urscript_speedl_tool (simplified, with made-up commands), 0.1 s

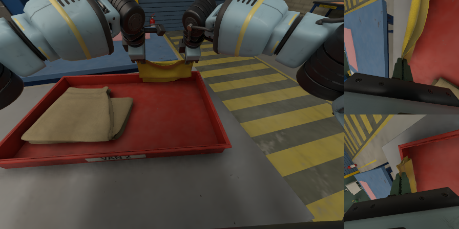R 66 243 533, -3 83 56, 7 56 -82, 3. L -122 231 513, -4 82 57, 5 57 -82, 2. Base. Head -3 48. Camera 374, 0 74 67, 100 0 0

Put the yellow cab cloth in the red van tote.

right: speedl(in_tool([0.000, 0.138, 0.042, 0.05, 0.05, -0.03]), a=5)
right: rq_move(246)
left: speedl(in_tool([0.004, 0.130, 0.038, 0.00, 0.00, 0.00]), a=5)
left: rq_move(247)
set_base([0.000, 0.000, 0.00])
set_head([0.00, 0.00])
